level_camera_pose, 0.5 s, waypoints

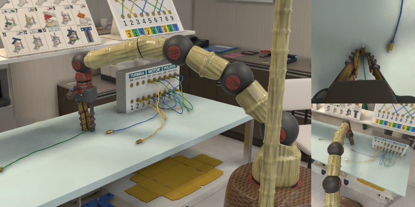R -279 625 1641, 4 100 7, 81 1 -59, 24. Base. Camera 1467, 0 30 95, 100 0 0
R430656660504600507581501441024 B500500500

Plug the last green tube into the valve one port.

R430657660505600507581500441000
